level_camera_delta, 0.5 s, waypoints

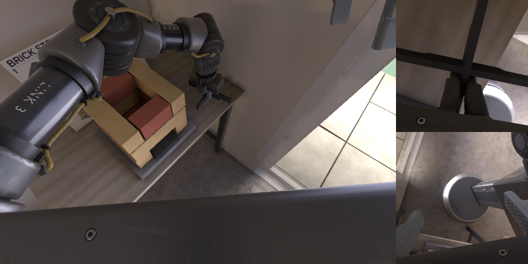R 193 133 220, 23 89 -39, -18 -35 -92, 110. L 36 575 476, 8 99 13, 86 0 -51, 8. Base. Camera 1379, 0 88 48, 100 0 0

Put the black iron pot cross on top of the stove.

R500500499500500500500 L478347488501502500492 B500500500
